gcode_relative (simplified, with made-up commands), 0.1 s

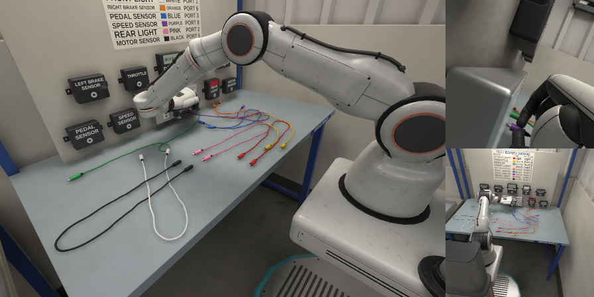R 838 -108 49, 31 -51 -80, -1 -85 53, 0, tips 26 52 155, 26 78 157, 9 64 89, -14 61 79, -31 60 71. Base. Camera 85 503 422, 57 -64 -52, -76 -65 -2

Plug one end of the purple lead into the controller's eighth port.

G4 P0
